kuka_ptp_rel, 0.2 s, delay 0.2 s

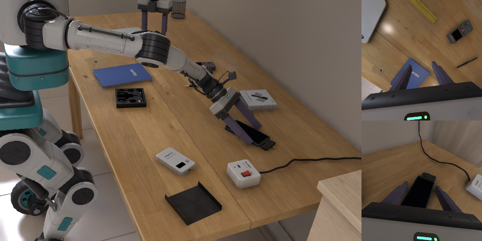R joints 88 33 -127 69 -139 62 116, 676 -434 17, 53 -59 -60, -75 -67 0, 94. L joints 118 21 -126 84 -60 70 99, 517 136 142, 0 0 -100, 77 -64 0, 68. Torso joints 282. Base. Camera -45 -1381 817, 35 75 -55, 92 -38 7

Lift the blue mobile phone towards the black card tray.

R: PTP_REL {A1 -2.21, A2 -5.81, A3 2.66, A4 -7.69, A5 5.53, A6 6.55, A7 0.84}
